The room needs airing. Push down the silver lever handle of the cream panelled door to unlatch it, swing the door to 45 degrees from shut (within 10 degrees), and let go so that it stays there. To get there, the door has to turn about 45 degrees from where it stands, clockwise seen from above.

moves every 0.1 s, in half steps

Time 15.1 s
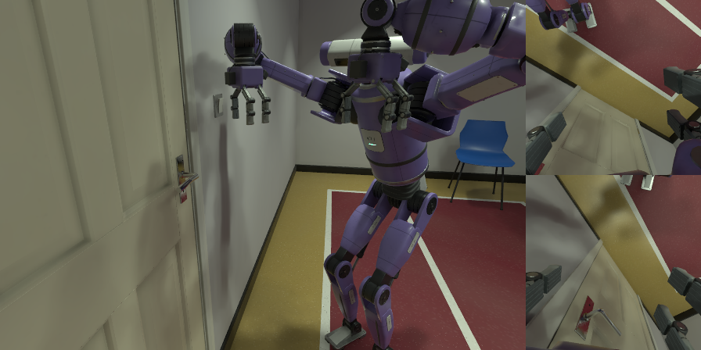C519 R487539495500600500554500416128e488491579 L563534434500600500554500416128e641493408

L500500500500500500460
R502500513 L488504504502498503460
R504500534 L469510507504492509460
R506500557 L447518515509486516500
R508500575 L429524521512484524460
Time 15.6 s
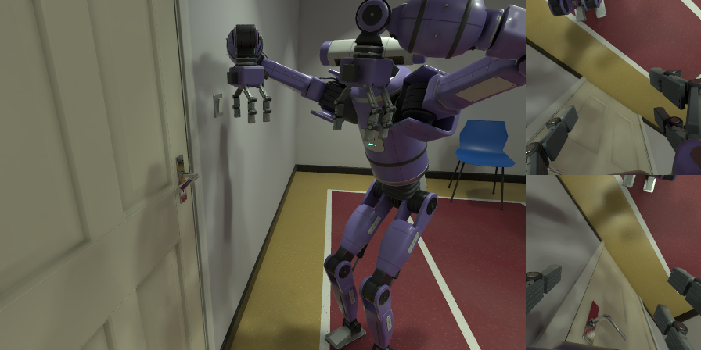C519 R488539504500600500554500416128e489492586 L555537437491600504560509420092e639493407

R509500572 L420528522514482527460
R509500555 L417528521512480528473
R506500533 L414528521512480528500
L414528521515480529500
L417528521515480529500e481504497
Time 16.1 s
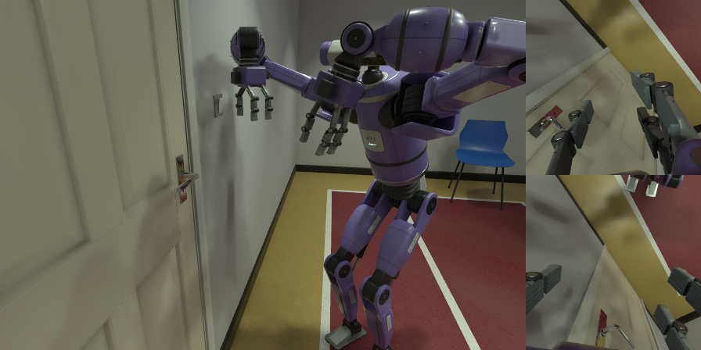C519 R490539515500600500554500416128e491494598 L532545442465593513568534435060e633495405

L417528521515480529500e479502498
L418526523513480530500
L417526521512478528500
L417526521514480527500
L417528521515480529500
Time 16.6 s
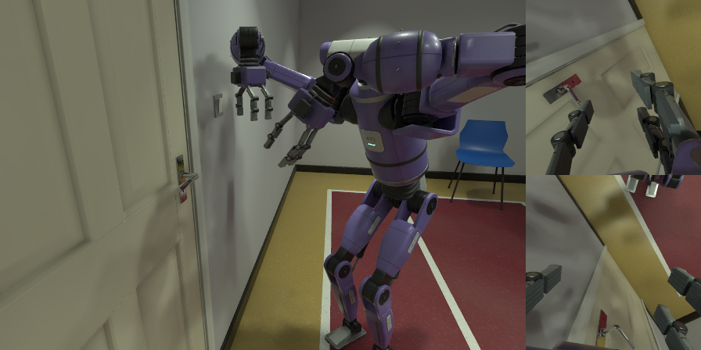C519 R490539515500600500554500416128e491494597 L509552448441579515567558454060e623496404

L416528520513478530500
L416528520512480528500
L417526521514480527500
L419526520515480529500
L418528519513480530500
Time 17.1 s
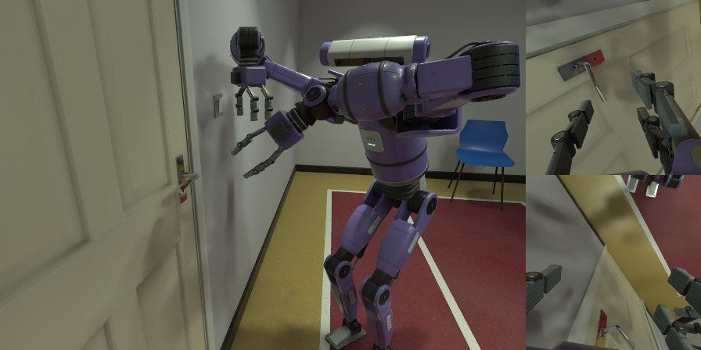C519 R490539515500600500554500416128e491494597 L486560454421560510556579475060e607504403

L417528517513480530500
Re499500498 L425524516513482525500e438574502
Re503494500 L439520511510484522500e451566507
L457514508507488517500
R501500502 L472510505505492511500
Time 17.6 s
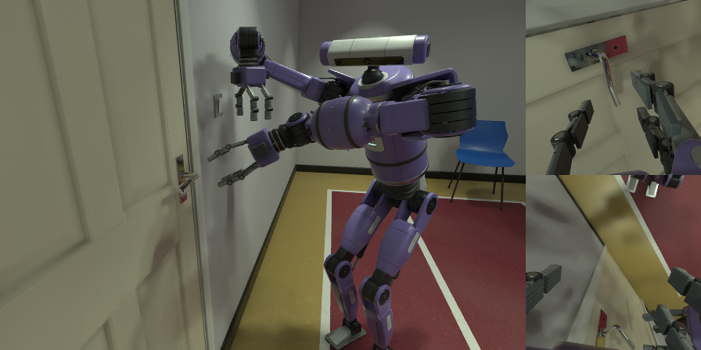C519 R490539515500600500554500416128e492493598 L470566457410544503543590489060e591521404

L482502503503496508500
L493502500
hold
hold
L498502501500498500500
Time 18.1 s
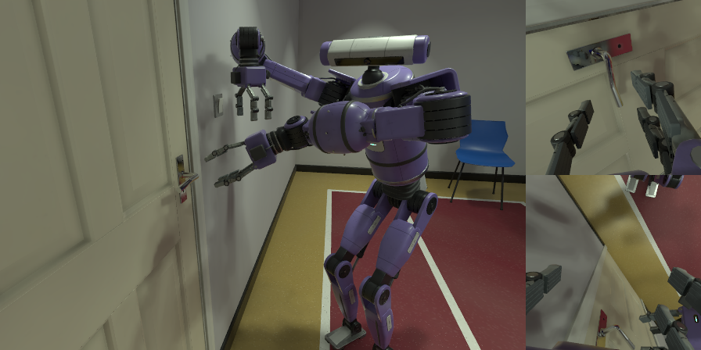C519 R490539515500600500554500416128e492493598 L468566457409541503541591491060e590525404

L485506506498496501500
L466512507496492501500
L442524497493484500500
L425532487490478502500
L424534485490478502500e427530542
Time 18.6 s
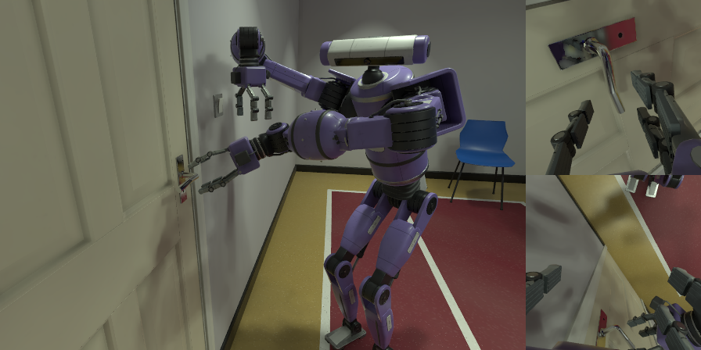C519 R490539515500600500554500416128e492493598 L456571456409540490541591491060e577531410

L434530485494484502460
L451520490496492501460
L468512493498496501460
L485506496
L496502498500500500460
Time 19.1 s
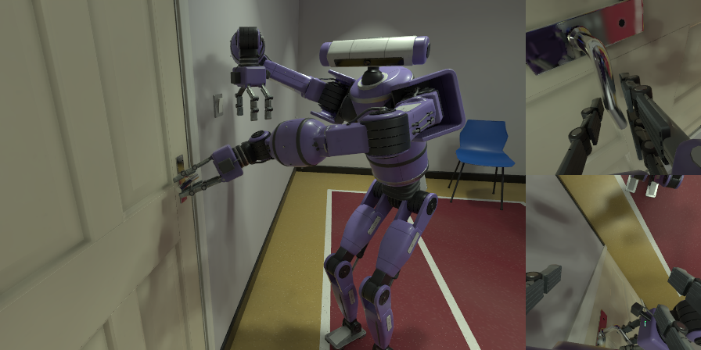C519 R490539515500600500554500416128e492493598 L444577454410540482542591491022e567535417

L500500500500500500470
hold
hold
hold
hold
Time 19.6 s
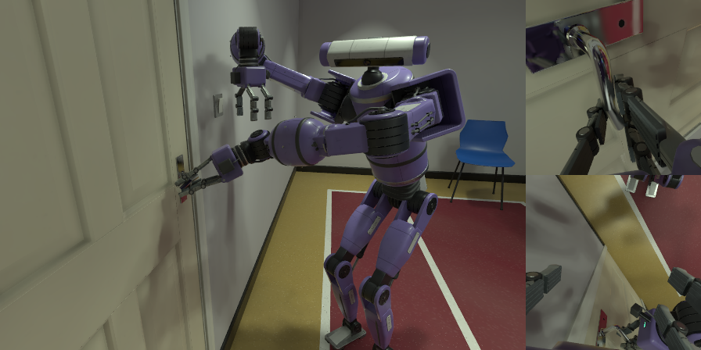C519 R489539515500600500554500416128e492493598 L444577454411541481543590495016e567535417

L500502503504504502500
L500508503514504500500
L501520504527506496500
L500530507538506491500
L501534509542504490500
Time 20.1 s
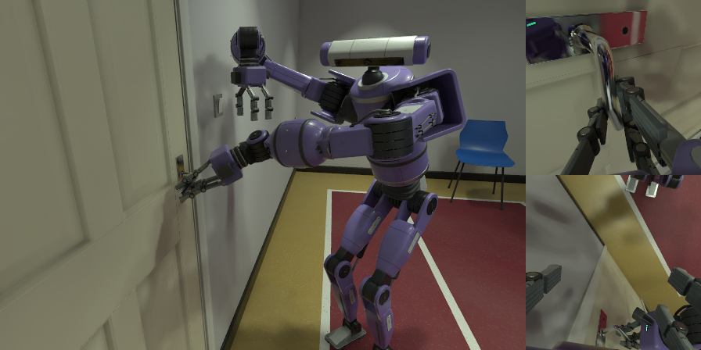C519 R490539515500600500554500416128e492493598 L444580454412547490546588512015e569536416

L501532512540504491500
L503532515540504491500e513506494
L503532518542504490500e511504495
L504532519542504490500e507504495
L504530524542502490500
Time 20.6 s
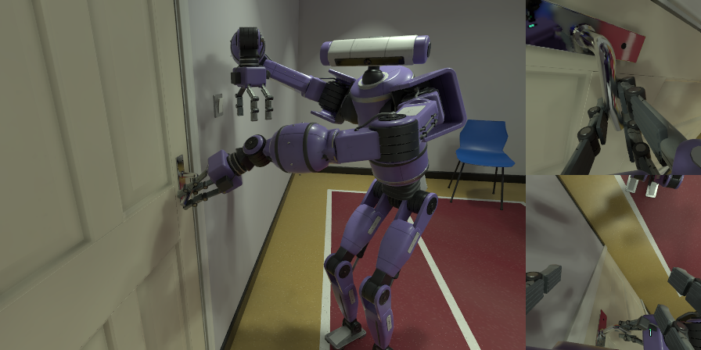C519 R490539515500600500554500416128e492493598 L445586456416553508552576540014e571538414

L504526524536502492500
L505520521527502493500
L503514518518502495500
hold
hold
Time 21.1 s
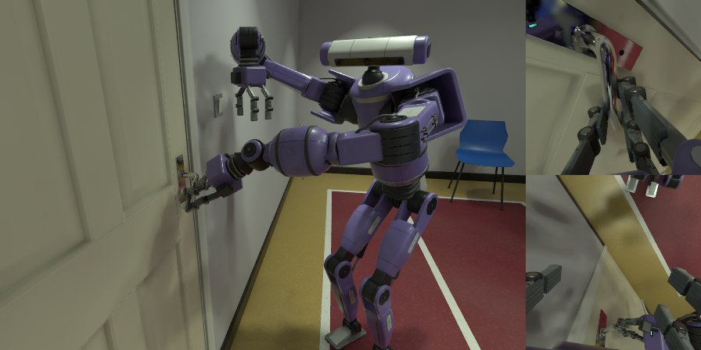C519 R490539515500600500554500416128e492493598 L445588457417554515554568550014e572538414

L512508511506504498500
L526510506506506498500
L546510499506510498500
L561508494506512498500
L579506481498516501500e565470464
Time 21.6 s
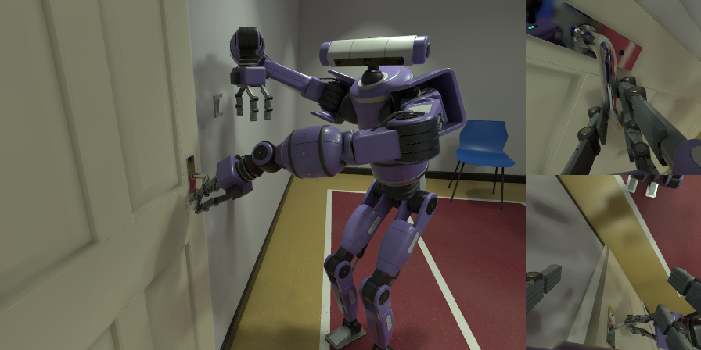C519 R489539515500600500554500416128e492493598 L455588454418554521557568546014e579536409

L587500471490516502500
L582496467480516507500
L569492466474512508500
L557492470471510511500
L551490472471508511500
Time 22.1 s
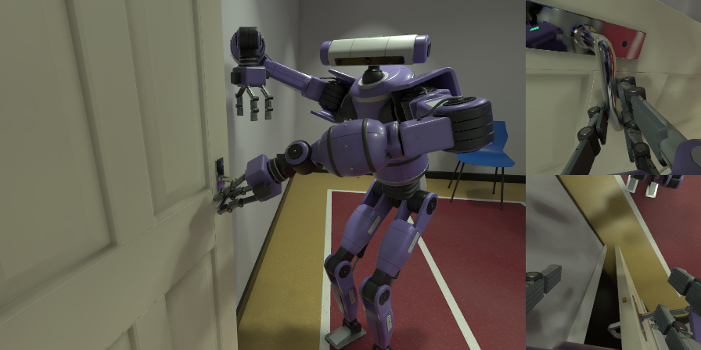C519 R490539515500600500554500416128e492493598 L472584444417551521555580523014e599528401

L548490471469508512500
L549490468468506513500
L552490466469506515500
L555492464469506515500
L562492456469506515500e586522494
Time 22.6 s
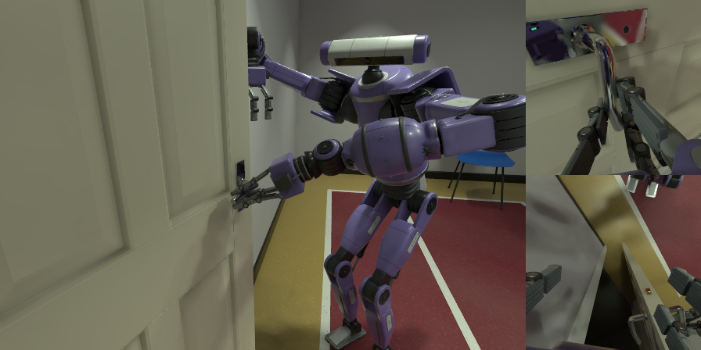C519 R490539515500600500554500416128e492493598 L487577434411543514542590489014e616527399

L569494449470504513500e598528497
L577500439478504510500e600512503
L579498432482508510500e595486509
L577496429484508509500e585466514
L573496427485506506500
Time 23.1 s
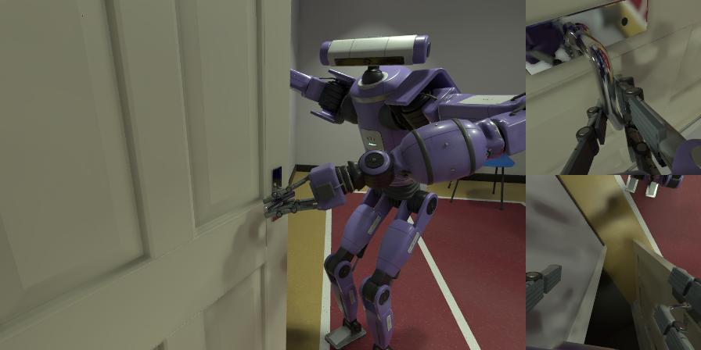C519 R490539515500600500554500416128e492493598 L508577418409538515535591478016e641524400

L568494426487506506500
L566494424487508506500
L563494419487508506500
L562492415489506508500
L560492411491506509500
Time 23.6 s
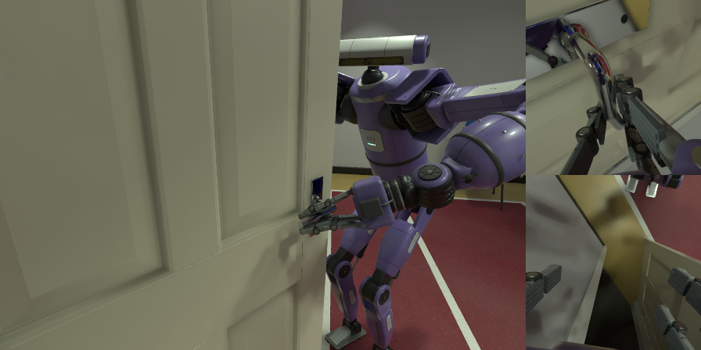C519 R489539515500600500554500416128e492493598 L525578400410538521531591472016e652513405

L556492412491506509500
L549492420490506507500
L538492429493504507500
L527492444495504506500
L519492457495504506500
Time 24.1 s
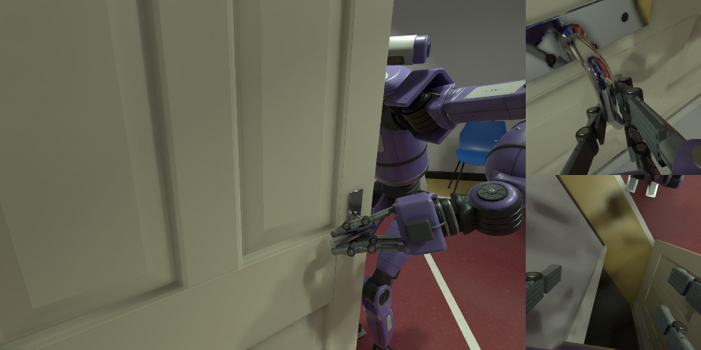C519 R490539515500600500554500416128e492493598 L538578380412537529527591468016e653514405

L513492469
L505492479496498508500
L500492490495498506500
hold
hold
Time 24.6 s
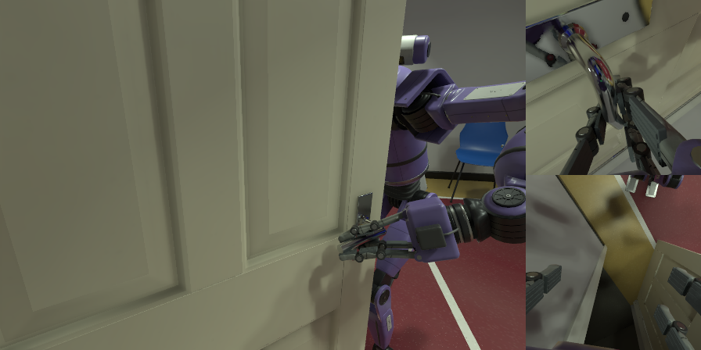C519 R490539515500600500554500416128e492493598 L540578375412537531527591467015e652515404

L496492498495498506528
hold
hold
hold
hold
hold
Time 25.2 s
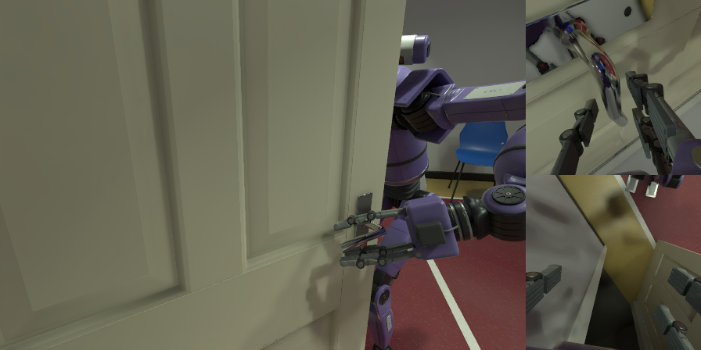C519 R490539515500600500554500416128e492493598 L540576375411536530525591465046e652515404

L502500499
L515494494500496500500
L532488490500492500515
L544482486500486500500
L547478484500478500540
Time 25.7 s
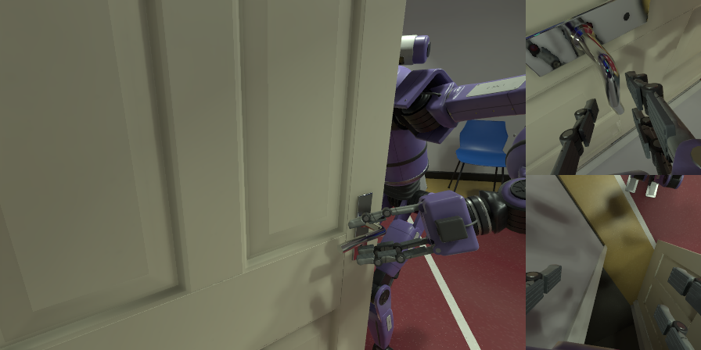C519 R490539515500600500554500416128e492493598 L547574373409535522527591468046e657511407

L547476484500472500540
L547476484500470500540
L547478484500468500540e545458539
L550476484500468500540e546464541
L555472484500468500540
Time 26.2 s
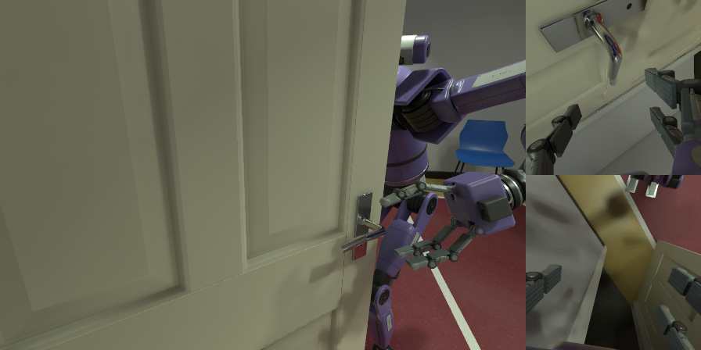C519 R490539515500600500554500416128e492493598 L559568369406535497535591476094e668498417

L561470482500470500534
L560468485500476500500
L554470487500484500500
L539478490500492500500
L526486492
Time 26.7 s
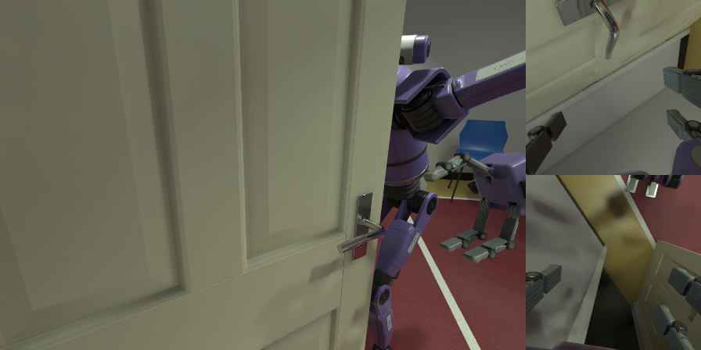C519 R490539515500600500554500416128e492493598 L574560365409535478539590483127e677490429

L512492496500500500500
hold
L500500500
hold
hold
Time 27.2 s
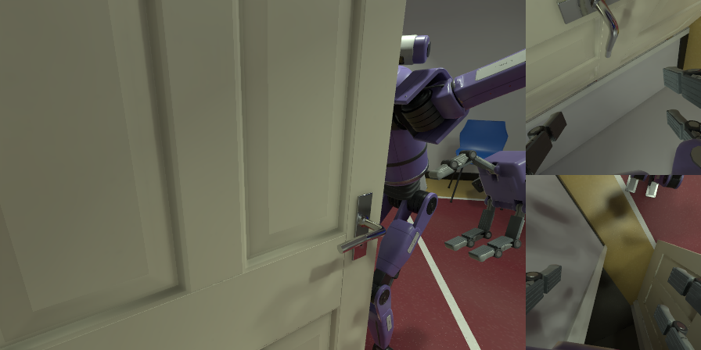C519 R490539515500600500554500416128e492493598 L576559364409535478539590483127e678489430

hold
hold
hold
hold
hold
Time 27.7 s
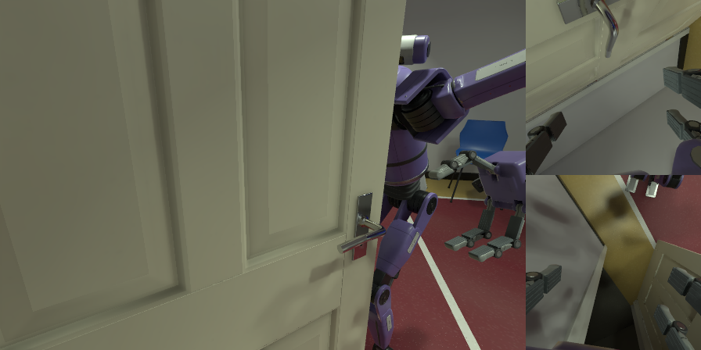C519 R490539515500600500554500416128e492493598 L576559364409535478539590483127e678489430

done
